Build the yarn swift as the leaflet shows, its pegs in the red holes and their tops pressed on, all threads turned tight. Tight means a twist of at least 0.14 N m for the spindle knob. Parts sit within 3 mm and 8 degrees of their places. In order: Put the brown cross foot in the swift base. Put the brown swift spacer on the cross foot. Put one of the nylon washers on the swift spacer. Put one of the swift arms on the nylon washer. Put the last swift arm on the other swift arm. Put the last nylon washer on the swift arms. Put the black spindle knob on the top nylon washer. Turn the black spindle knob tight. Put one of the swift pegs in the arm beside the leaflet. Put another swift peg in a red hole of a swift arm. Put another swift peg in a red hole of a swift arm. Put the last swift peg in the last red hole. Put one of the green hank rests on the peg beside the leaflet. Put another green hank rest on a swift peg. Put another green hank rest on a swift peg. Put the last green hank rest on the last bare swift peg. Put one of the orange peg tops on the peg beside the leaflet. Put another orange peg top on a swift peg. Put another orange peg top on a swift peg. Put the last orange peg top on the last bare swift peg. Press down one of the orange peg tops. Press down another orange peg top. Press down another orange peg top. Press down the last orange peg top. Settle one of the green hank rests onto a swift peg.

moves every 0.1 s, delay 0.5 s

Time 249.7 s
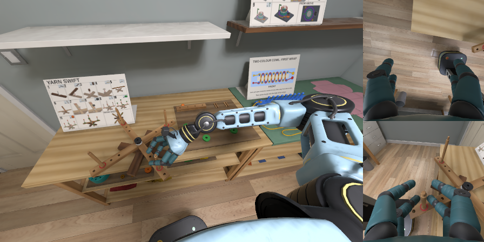C546 R475601302421554471465500594028t519478631i519523631m481516632r481484632e593556310 L346576277500600500594500533112t519566631i519434631m481434631r481566631e374545210 E481546

R527491508t500495500
R531490513500501500500
R535490520500503500500r500499500
R535493532500507500500
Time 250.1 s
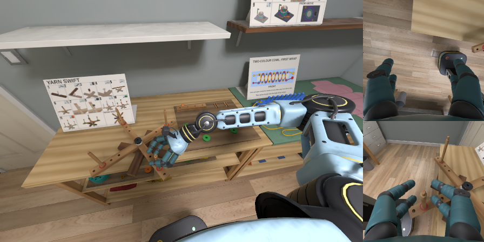C546 R476600302421554471465500594041t519471631i519528631m481528631r481472631e595556309 L346576277500600500594500533112t519566631i519434631m481434631r481566631e374545210 E481546

R533496544500511499500
R528500554500515499500e510496488
R522504561500517499500e503497496
R518507564500517499500e497499503
